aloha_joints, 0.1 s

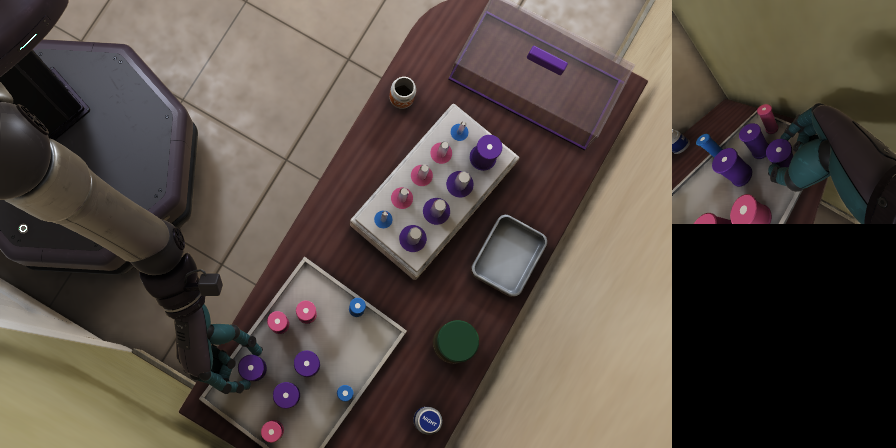R joints 1 65 7 98 27 -43 44, 678 17 66, 63 37 -68, 50 -87 0, 22, tips 15 21 124, 15 72 125, 6 44 74, -10 40 66, -22 39 59. Torso joints 788. Base. Camera 785 86 1463, -13 12 -98, 67 75 0
[0.025, 1.138, 0.127, 1.707, 0.469, -0.759, 0.777, 0.23, 0.015, 0.021, 0.124, 0.015, 0.072, 0.125, 0.006, 0.044, 0.074, -0.010, 0.040, 0.066, -0.022, 0.039, 0.059, 0.788, 0.000, 0.000, 0.000]

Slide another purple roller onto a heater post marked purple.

[0.025, 1.135, 0.127, 1.709, 0.471, -0.758, 0.776, 0.20, 0.015, 0.024, 0.124, 0.016, 0.067, 0.125, 0.006, 0.044, 0.073, -0.010, 0.040, 0.066, -0.021, 0.039, 0.060, 0.788, 0.000, 0.000, 0.000]
